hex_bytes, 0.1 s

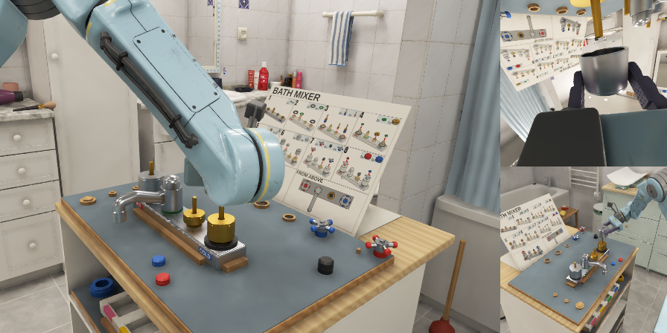R -10 205 597, -3 38 93, -100 0 -3, 54. Base. Camera 1179, 1 30 95, 100 -4 0

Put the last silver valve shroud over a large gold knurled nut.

8108018068008008005F5800800800
